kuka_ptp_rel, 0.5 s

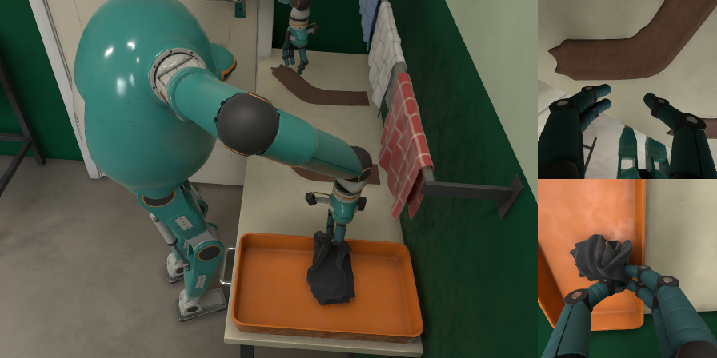R joints 27 118 -53 117 -75 50 128, 266 -512 893, -1 1 -100, 44 90 1, 0, tips 0 -14 145, 12 3 146, -12 1 147. L joints 81 54 -74 96 -94 82 -25, 480 171 892, 1 -1 -100, 10 -99 1, 45, tips 0 32 146, 12 -31 147, -12 -31 147. Torso joints 482. Base. Camera -163 -1037 1760, 29 62 -72, 92 -39 4

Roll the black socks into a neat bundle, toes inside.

R: PTP_REL {A1 -21.85, A2 3.83, A3 17.73, A4 -1.15, A5 5.69, A6 -5.38, A7 -2.62}
L: PTP_REL {A1 -0.22, A2 -0.14, A3 -0.11, A4 -0.20, A5 -0.01, A6 -0.11, A7 -0.12}
L: GRIP(45.7)
SET_torso({t1 0.8})
